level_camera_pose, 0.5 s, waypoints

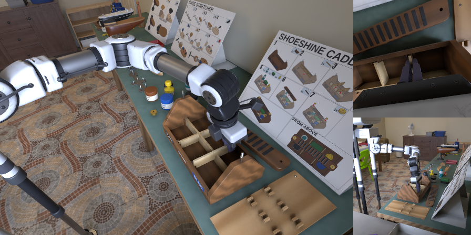R 114 464 386, 19 98 9, 44 0 -90, 5. Base. Camera 514, -6 66 75, 100 9 0
R528616346519598509544500410005 B500500500

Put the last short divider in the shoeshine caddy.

R528619346519598509544500410000
